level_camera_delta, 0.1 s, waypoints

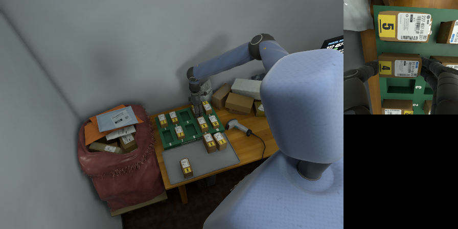R 43 1218 1035, 0 100 1, 26 1 -97, 94, tips 0 -61 177, 15 56 178, -15 56 178. Base. Camera 2034, -9 77 64, 99 11 0

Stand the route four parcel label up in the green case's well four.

R500500500500500500505t500497500i500504500m500504500 B500500500
